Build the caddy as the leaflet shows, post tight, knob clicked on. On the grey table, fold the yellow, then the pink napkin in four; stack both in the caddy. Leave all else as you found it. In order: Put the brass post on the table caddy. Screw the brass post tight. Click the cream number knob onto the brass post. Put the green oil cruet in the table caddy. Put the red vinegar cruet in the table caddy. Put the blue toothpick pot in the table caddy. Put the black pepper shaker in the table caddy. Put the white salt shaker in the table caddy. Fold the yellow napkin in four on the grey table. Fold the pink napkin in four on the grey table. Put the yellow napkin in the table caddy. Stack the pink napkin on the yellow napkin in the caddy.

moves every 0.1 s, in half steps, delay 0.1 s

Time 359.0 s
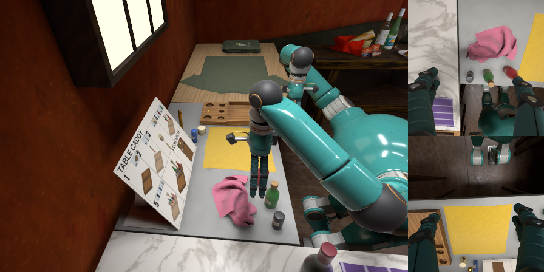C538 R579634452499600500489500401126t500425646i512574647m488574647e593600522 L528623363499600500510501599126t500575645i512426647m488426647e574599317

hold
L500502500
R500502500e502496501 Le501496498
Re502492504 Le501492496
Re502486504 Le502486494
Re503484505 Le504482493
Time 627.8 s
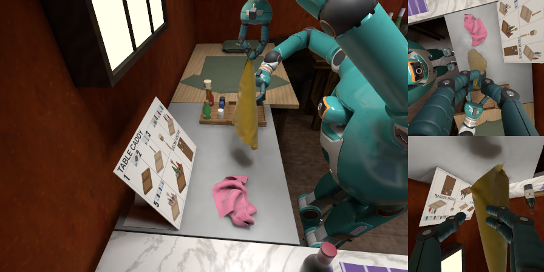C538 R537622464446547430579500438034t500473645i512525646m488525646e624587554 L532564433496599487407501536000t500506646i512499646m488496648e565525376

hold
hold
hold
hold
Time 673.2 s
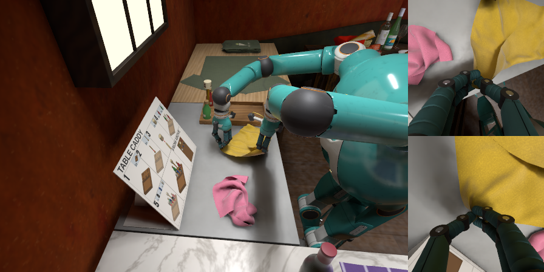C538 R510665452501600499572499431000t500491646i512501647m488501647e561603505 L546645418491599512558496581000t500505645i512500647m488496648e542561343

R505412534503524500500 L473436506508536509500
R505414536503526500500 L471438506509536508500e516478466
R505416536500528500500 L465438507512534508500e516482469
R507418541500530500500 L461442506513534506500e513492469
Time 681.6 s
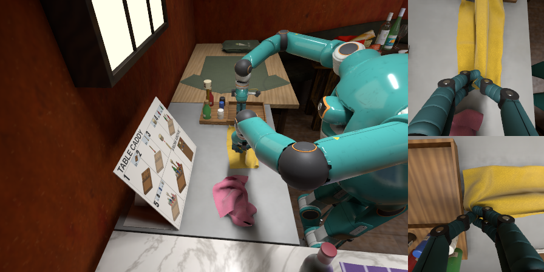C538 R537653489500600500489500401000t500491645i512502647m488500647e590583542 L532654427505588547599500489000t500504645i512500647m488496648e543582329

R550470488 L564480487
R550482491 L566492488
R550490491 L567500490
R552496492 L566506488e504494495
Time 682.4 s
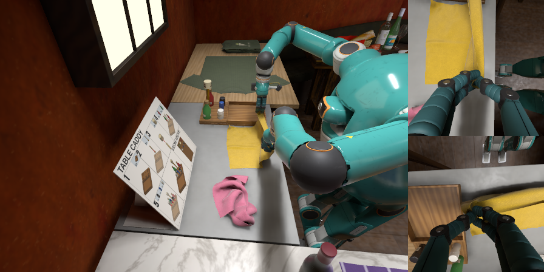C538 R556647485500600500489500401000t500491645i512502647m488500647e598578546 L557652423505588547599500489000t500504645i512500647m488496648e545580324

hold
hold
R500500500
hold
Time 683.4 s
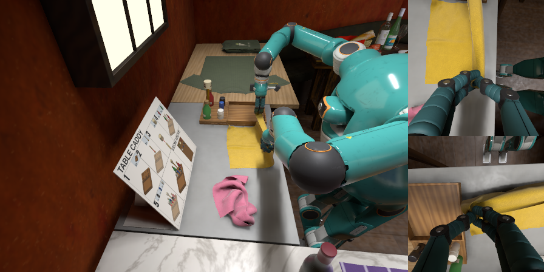C538 R551648486500600500492500400000t500491645i512502647m488500647e595580544 L552653424504588547600500492000t500504645i512499647m488496648e544581326

R424528514500492500500 L424522514500492500500e493510518
R430536513500494500500 L427528514500494500500
R437544512 L431534512
R443548511500498503500e470524479 L436538510
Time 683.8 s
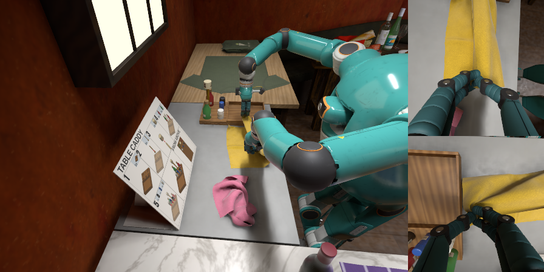C538 R537654489501600500497500400000t500491645i512502647m488500647e589585541 L538657426502588547600500497000t500504645i512499647m488496648e543583329

R452542509 L445536508
R465532507 L458528506
R482518503 L478514504
R494506500 L492504501
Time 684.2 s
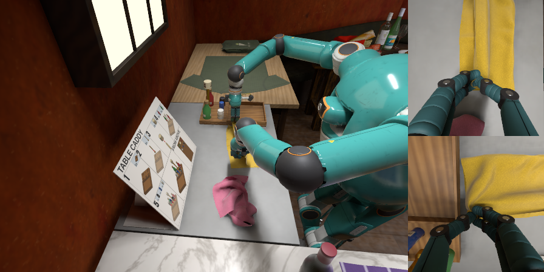C538 R527663491501600500498500400000t500491645i512501647m488500647e584590537 L526664428502588547600499497000t500504645i512499647m488496648e541589333

hold
hold
hold
R490510502 L492510501
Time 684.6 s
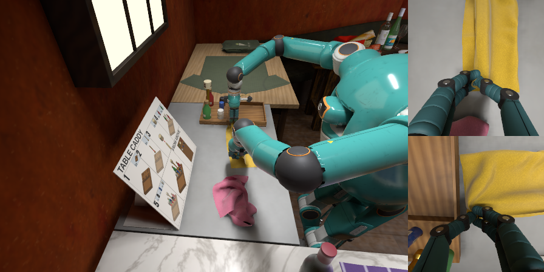C538 R526664491500600500498500400000t500491645i512501647m488500647e583590537 L525665428501588547600500497000t500504645i512499647m488496648e541590333

R482522503 L482520503
R480530499 L479526500500498500500
R482528493 L481524494
R485526490 L485522490
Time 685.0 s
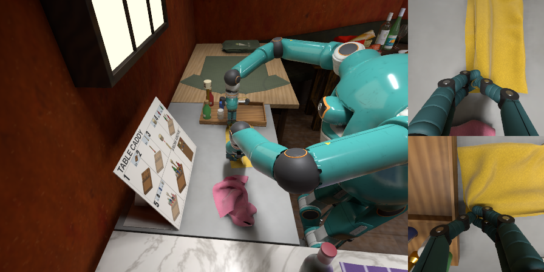C538 R523668491500600500498500400000t500491645i512501647m488500647e581593535 L522669429501589547600500498000t500504645i512499647m488496648e541592334

R488524490 L489520488
R494516492 L494512492
hold
hold
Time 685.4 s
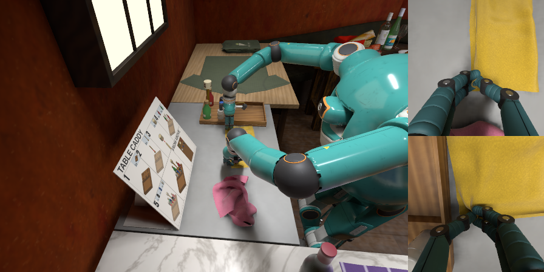C538 R521673489500600500498500400000t500491645i512501647m488500647e579596532 L520673427501588547600500498000t500504645i512499647m488496648e542595334

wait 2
Ri500487494m500489494
Rt500508496i500496497m500497497 Lt500492495i500505496m500508494
Rt500493499i500511500m500513500 Lt500504499i500493499m500496497
Rt500484500i500518500m500518500 Lt500513500i500485500m500488498
Rt500482501i500522500m500522500 Lt500515502i500484501m500487500
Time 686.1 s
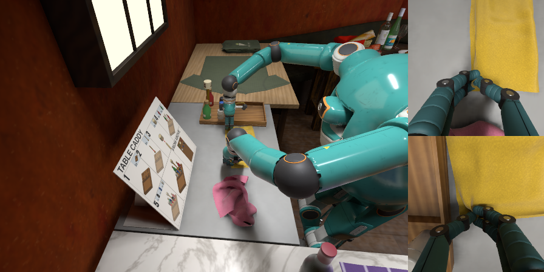C538 R521673489500600500498500400000t500491645i512504646m488503646e579596532 L520673427501589547600500498000t500504644i512498646m488495647e542595334

Rm500517500 Lt500512502i500488501m500490501
Rt500495500i500508500m500509500 Lt500504500i500495500m500496500
Li500499500m500499500
Lt500499500
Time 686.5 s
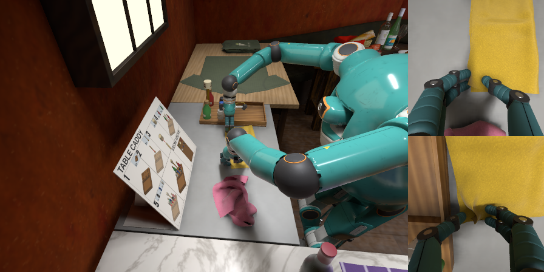C538 R521673489500600500498500400033t500474646i512524647m488524646e579596532 L520673427501589546600500498019t500519646i512483647m488483647e542595334

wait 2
L498500499
L494496500
L482486500
L472470502
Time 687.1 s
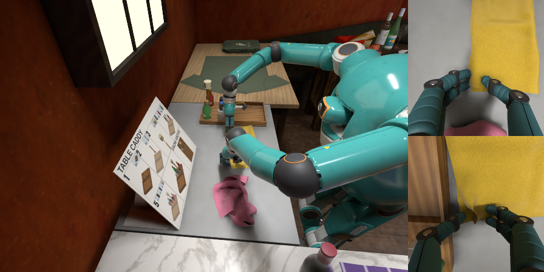C538 R521673489500600500498500400034t500474645i512525647m488525646e579596532 L519672426501589546600500498018t500518646i512483646m488483647e542595334

L477444502500502500500e497466500
L493422502499506502500t500504500i500496500m500496500
L512432505490514505500t500513500i500487500m500488500
R500496503 L529458509485524505500t500516500i500484500m500484500
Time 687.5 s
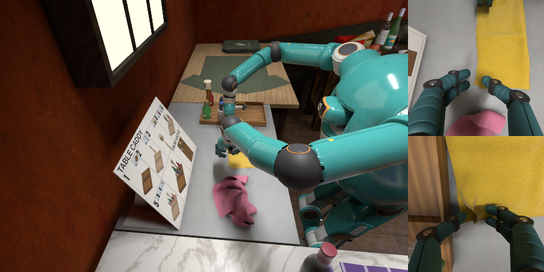C538 R521672489500600500498500400034t500474645i512525647m488525646e579596532 L516658427501590544600502493027t500523646i512479647m488479647e541586334

R501484511 L535474515481530507500
R498464517t500496500i500505500m500505500 L538480514481532507500
R498440514500502500500t500491500i500509500m500509500 L536482513479532509500
R500426506500506500500 L536482513479532509500
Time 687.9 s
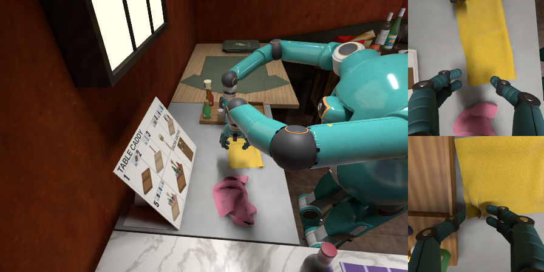C538 R521665492500600500497500400042t500470646i512529647m488529646e580592534 L524653429505595530595505470051t500535646i512467647m488467647e539580342

R500442500500518500500 L538480514479534509500
R498468496500530500500e498480499 L539482513481532507500
R498486496500536497500i500501500m500501500 L538482514481532507500
R497488495500538500500 L538482514481532507500
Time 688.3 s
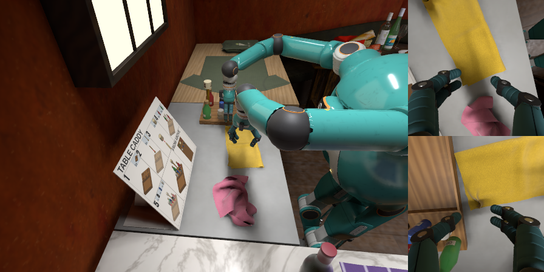C538 R521656491500600500482500402051t500465645i512533647m488533646e581588535 L531649432504599516587504450052t500535646i512466647m488466647e539576349

R498492493500538500500 L537484516482534508500
R498490493500538500500 L535482520485534508500
R498490493500538500500 L535484527488534505500e507478553
R498492493500538500500 L534486534492536503500
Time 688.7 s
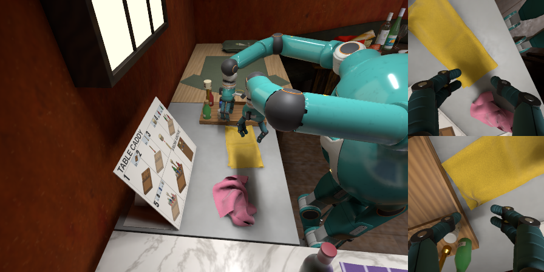C538 R520654490500600500454500411051t500465645i512533647m488533646e580587534 L539646435501600503571502430052t500535646i512466647m488466647e539571360

R498492493501538498500 L530488542496538502500
R498492493501538498500 L529490546499538502500
R498490493500538500500 L528488548500538500500
R498490493500538500500 L528488550500538500500
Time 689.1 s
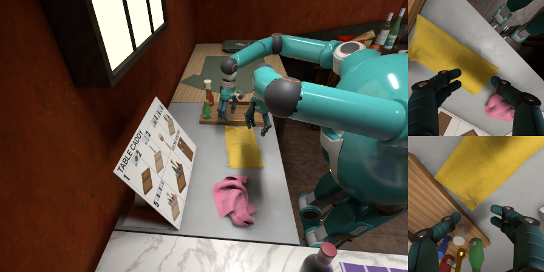C538 R520652488500600500428500430051t500465645i512533647m488533646e579587533 L546643446500600500545500411052t500535646i512466647m488466647e542569374

R498490493500538500500 L528490548500538500500
R498492493500538500500 L527490545501536498500
R498492493500538500500e497490497 L521490537501530498500
R499492492500536500500 L513494525502520501500
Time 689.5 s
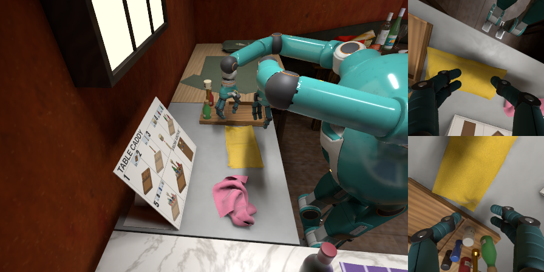C538 R519651487500600500413500451051t500465645i512533647m488533646e578587533 L551641455500600500523500403052t500535646i512466647m488466647e544569381

R500490494500536500500 L507498514502510501500
R500490494500538500500
R498490493500538500500 L500500500
R498492493500538500500
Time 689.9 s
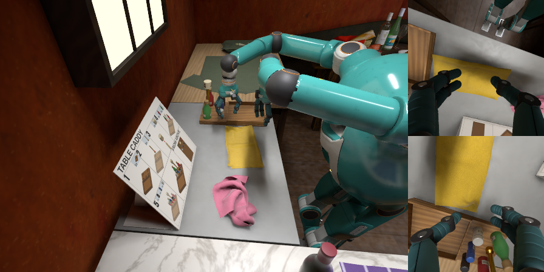C538 R519648485500600500403500477051t500465645i512533647m488533646e578585532 L553640457500600500516500401052t500535646i512466647m488466647e545569384

R497492495500538500500
R498490493500538500500
R497490492500538500500
R498492490501538498500
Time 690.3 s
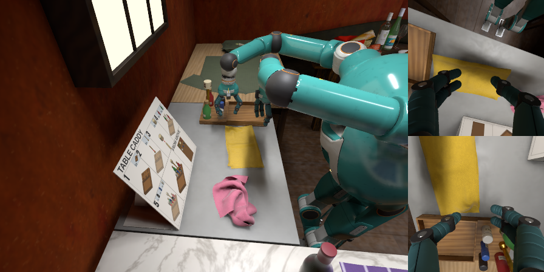C538 R519646484500600500400500506051t500465645i512533647m488533646e577585531 L553640457500600500516500401052t500535646i512466647m488466647e545569384

R498492490501538498500
R498494487500538500500
R497494485500538500500e492492493
R497494482500538500500e491492489
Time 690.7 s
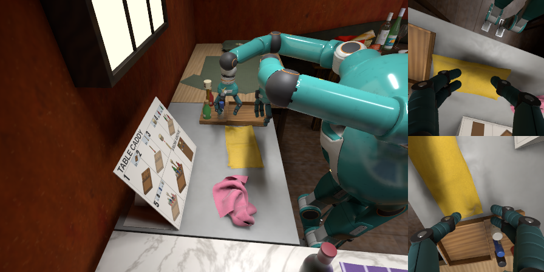C538 R518645481500600500406500534051t500465645i512533647m488533646e575584530 L553640457500600500516500401052t500535646i512466647m488466647e545569384

R499494480500538500500e491496489
R497494482500538500500
R499500480498538499500
R496496480500538500500
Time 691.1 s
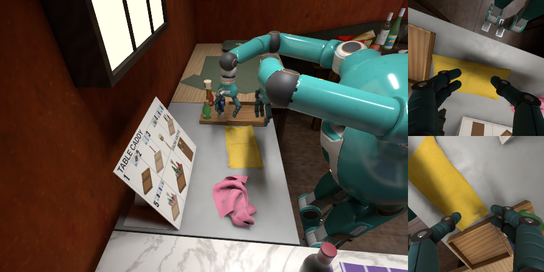C538 R518644477500600500420500560051t500465645i512533647m488533646e573583528 L553640457500600500516500401052t500535646i512466647m488466647e545569384

R496494480500538500500
R497494482500538500500
R497494482500538500500
R496496480501538498500
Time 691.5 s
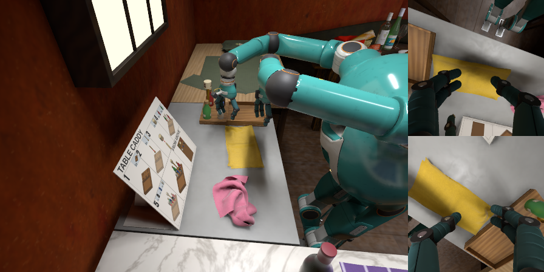C538 R517643473500600500440500580051t500465645i512533647m488533646e571583525 L553640457500600500516500401052t500535646i512466647m488466647e545569384

R497496479501538498500
R499496480500538500500
R497494482500538500500
R499494480500536500500e491492486
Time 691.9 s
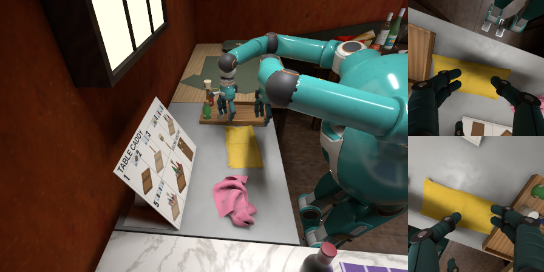C538 R516642469500600500466500594051t500465645i512533647m488533646e569583522 L553640457500600500516500401052t500535646i512466647m488466647e545569384

R497496479500538500500e491492486
R497496482500538500500
R497496482501536498500
R497496482500534500500
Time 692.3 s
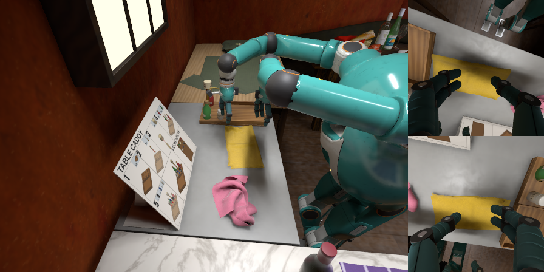C538 R516641465500600500493500600051t500465645i512533647m488533646e567582520 L553640457500600500516500401052t500535646i512466647m488466647e545569384

R499498486500528500500
R499498492500520500500
R498498496500510500500
hold
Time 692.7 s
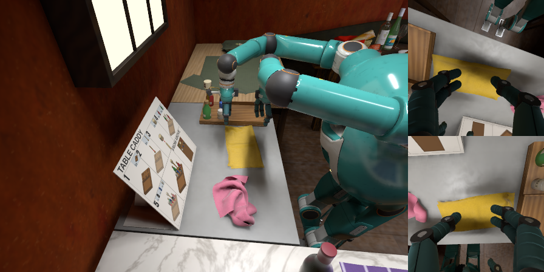C538 R515640462500600500512500599051t500465645i512533647m488533646e566582518 L553640457500600500516500401052t500535646i512466647m488466647e545569384

hold
R504522498501498496500 L493522502499500504500
R511548496499494492500 L486548504498500509500
R517580496501490487500 L476578506499500513500
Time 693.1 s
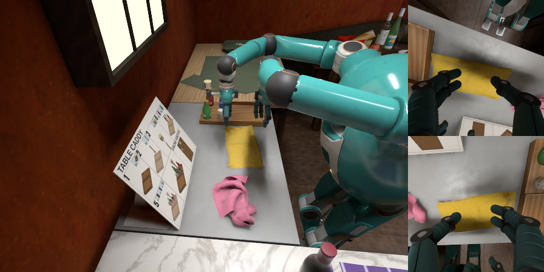C538 R516643462502600500511500599051t500465645i512533647m488533646e565583517 L552643457498600500516500401052t500535646i512466647m488466647e545570385

R520596496502488483500 L469596508498500517500e505538525
R521604494500488482500e490550478 L471602506498500517500
R520596496500490484500 L475594507498500517500
R513576498499492492500 L485574505501500511500
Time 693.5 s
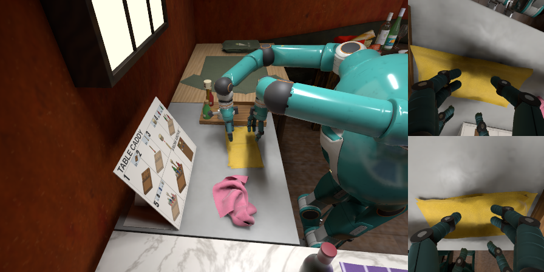C538 R520664461515599501503498600051t500465645i512533647m488533646e563593514 L545664459486599498516501401052t500535646i512466647m488466647e546579390

R506558500 L496556502
R500530500500500500500 L498530499
hold
hold
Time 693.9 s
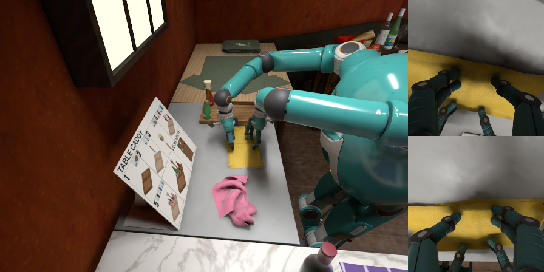C538 R521674461517598502500498600051t500465645i512533647m488533646e563600511 L544673459483599499516501401052t500535646i512466647m488466647e547586393

L500500500
hold
R500502500 L500502500
R500506500 L500506500
R503508500 L500508500
R503508500 L498508499
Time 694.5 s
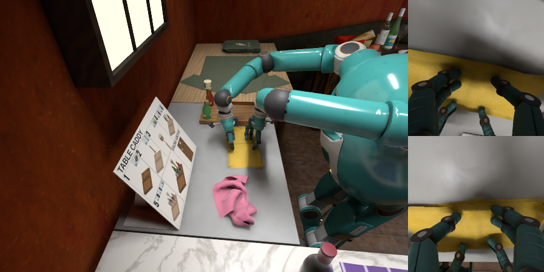C538 R521674461517598502500498600051t500465645i512533646m488533646e563600511 L544674459483599499516502401052t500535646i512467646m488466647e547586393

L498508499
R500508500t500504500i500496500m500496500 L498508499t500495500i500503501m500504500
R500508503t500505500i500496501 L499508502i500504501m500505500
R502508504t500505500i500496501m500495500 L497508503t500495500m500505500
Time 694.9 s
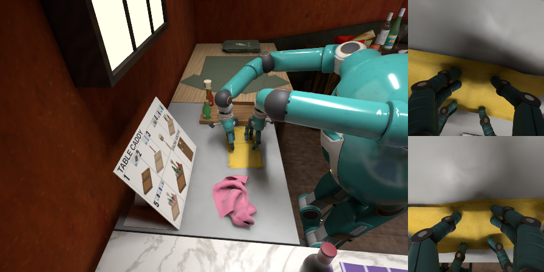C538 R522674461517599502500498600049t500467645i512533646m488532646e563600511 L544674459483599499516502401049t500533646i512468646m488468647e547586392

R500506506t500505500i500496501m500495500 L499506504t500495500i500504501m500505500
R500506506t500505500i500496501m500495500 L499506504t500494500i500504501m500505500
R502506507t500505500i500496501m500496500 L498506506t500494500i500504501m500505500
R502506507t500505500i500496501m500496500 L498506506t500494500i500504501m500505500
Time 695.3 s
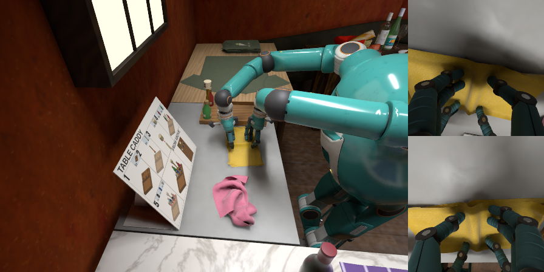C538 R522674462517599502500498600037t500473645i512529646m488526646e563600512 L544674461483599499516502401038t500528646i512472646m488474647e547587393

R500506506t500505500i500496501m500496500 L499506504t500494500i500504501m500505500
R500506506t500505500i500496501m500496500 L499506504t500494500i500504501m500505500
R502506507t500505500m500496500 L499506504t500494500i500504501m500505500
R502506507t500505500i500497501m500496500 L499506504t500494500i500504501m500505500
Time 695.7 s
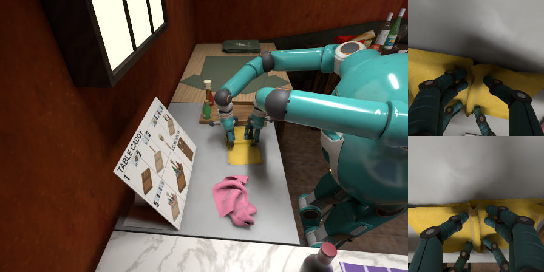C538 R522674463517599502500498600027t500479645i512524646m488522646e564600512 L543674462483599499516502401025t500521646i512478646m488480647e548587394

R500506506t500505500i500497501m500496500 L499506504t500494500i500504501m500505500
R500506506t500505500i500497501m500496500 L499506504t500494500i500504501m500505500
R500506506t500505500i500497501m500496500 L499508504t500494500i500504501m500505500
R500506506t500505500i500497501m500496500 L499508504t500494500i500504501m500505500
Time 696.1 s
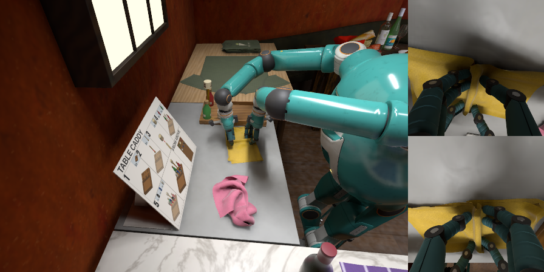C538 R522674465517599502500498600016t500485645i512519645m488517646e564600513 L543674463483599499516502401013t500514646i512483646m488485647e549587396

R500506506t500505500i500497501m500496500 L499506504t500494500i500504501m500505500
R502506507t500505500m500496500 L499506504t500494500i500504501m500505500
R502506507t500505500i500497501m500496500 L499508504t500494500i500504501m500506500
R501508508t500506500m500496500 L499508504t500494500i500504501m500506500
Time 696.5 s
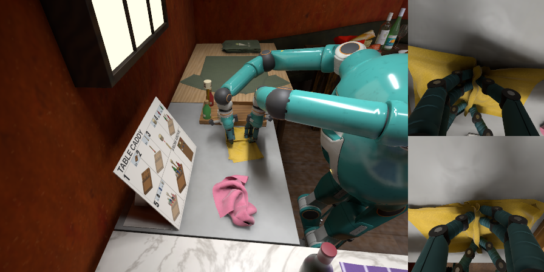C538 R522674466517599502500498600007t500490646i512515646m488513646e565600514 L543674465483599499516502401001t500508646i512488646m488490647e549588397

Rt500506499i500497501m500495500 Lt500496499i500504500m500507499
Rt500502499i500497501m500495500 L499508502t500498499i500505500m500508499
Ri500496501m500495500 Lt500495498i500501500m500506498
R499508502i500501501m500494500 L500508500t500489495i500505498m500508496
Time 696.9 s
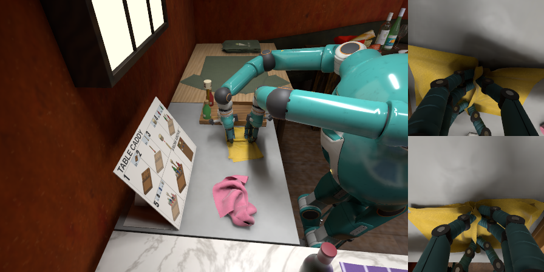C538 R522674466517599502500498600002t500492646i512512646m488508647e565600515 L543674465483599499516502401000t500508647i512491647m488493649e550588397

Rm500494499 Lt500483492i500509496m500512494
R500506500m500494499 L500506500t500480490i500512495m500515493
Rt500506497i500497499m500497498
Rt500511495i500493498m500493496 Lm500514493
Rt500516492i500489496m500489494
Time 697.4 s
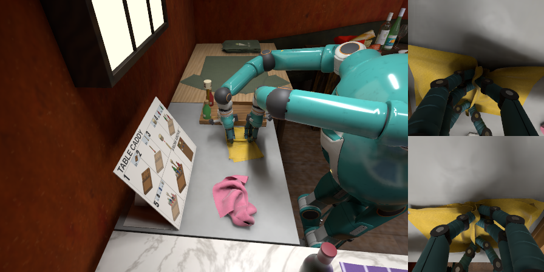C538 R522674466517598502500498600000t500491646i512512646m488505647e565600515 L543674465483598499516502401000t500506647i512491646m488494648e550588397

R499506502t500516492i500489496
hold
hold
hold
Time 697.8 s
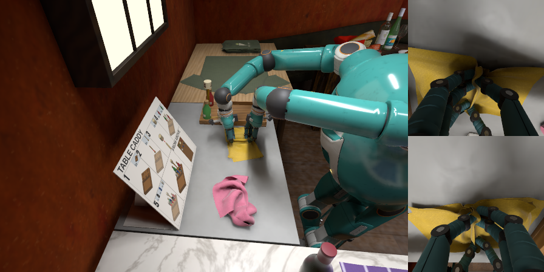C538 R522674466517598502500498600000t500493645i512509645m488504646e565600515 L542674465483598499516502401000t500506647i512491646m488493647e550588397

R500480500 L503482500
R500456500 L503458500
R497440500 L502442501t500484492i500510496m500512494
R500444500 L503446500t500488495i500506498m500509496
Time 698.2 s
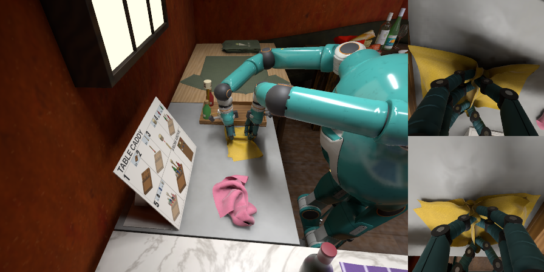C538 R522668466517598502500498600000t500494645i512508645m488504646e565598516 L542668465483598499516502401000t500505646i512491646m488494647e549585397

R500466500 L503466500t500490496i500505498m500508497
R497488500
Lt500489495i500506498
Lm500509496
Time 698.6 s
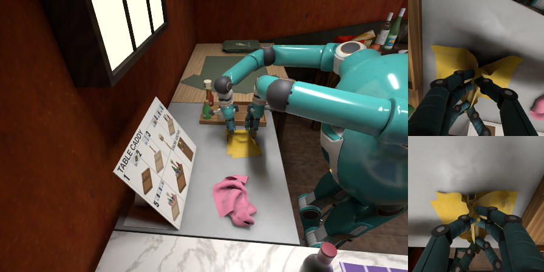C538 R522662466517598502500498600000t500494645i512507645m488504646e565594517 L543662465483598499516501401000t500505647i512491646m488493648e549580396

Lt500488494i500507497m500510495
Lt500486493i500508497m500511495
R500502500 Lt500485492i500509496m500512494
Lt500483491i500511496m500514494
R499494486500502500500 L502494486t500482490i500512495m500515493
R499484467500504500500 L502484467
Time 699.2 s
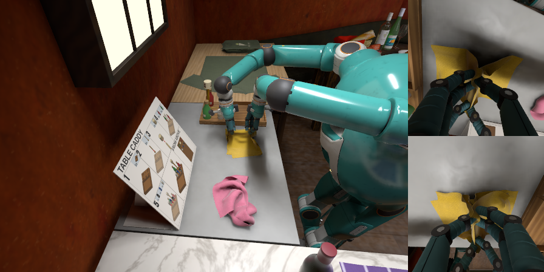C538 R522662466518598502500498600000t500494645i512507645m488504646e565594517 L543662465483598499516501401000t500505647i512491646m488493647e549580396

R497470442500508500500 L500472442503502500500
R497460424500510500500 L501462419
R497452412497512500500e472476447 L502452409503500500500t500486493i500509497m500512495
R497446412497512500500e472472444 L504446410t500485492i500509496
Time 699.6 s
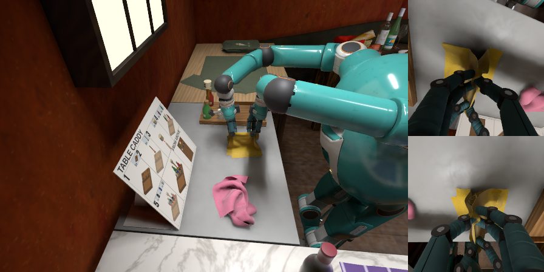C538 R522655453518598500506499600000t500494645i512507645m488504646e562593510 L543655451482598501515503401000t500505646i512491646m488493647e544574384

R496434425 L503436423501500498500t500484492i500510496m500513494
R497428442500504500500 L504430440t500482490i500512495m500515493
R499454480497504500500 L506458481497500497500
R501500520494504500500 L509504521493500496500
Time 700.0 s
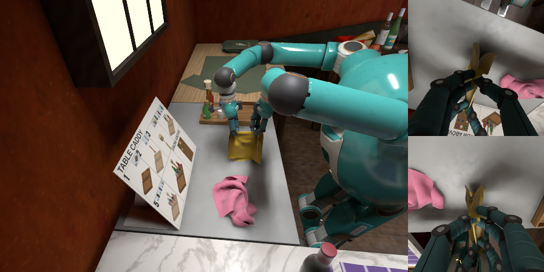C538 R521641438517598498511500599000t500494645i512507645m488504646e557586500 L543641436482598502515505401000t500505646i512491646m488493648e541563365

R504544554492502501500 L511546555490498496500
R504568572490502502500 L512570571490498499500
R504578578490504502500 L514582576490498499500
R505578576490504502500 L514582576491498498500
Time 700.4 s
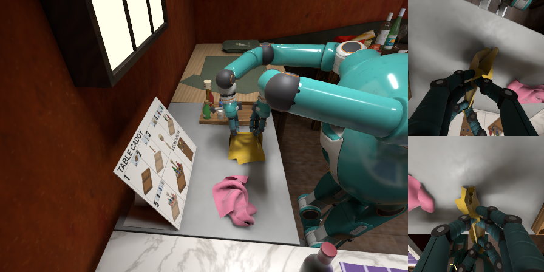C538 R523652450517598492513506599000t500494645i512507645m488505646e561590509 L544651447483598496516499401000t500505646i512491646m488493648e543568378

R504570572492502503500 L515574571491498498500
R504560569493502502500 L515564568493500499500
R502548565493502502500e534514543 L515554566493500499500
R502542562493502502500e534510540 L514546563494500498500
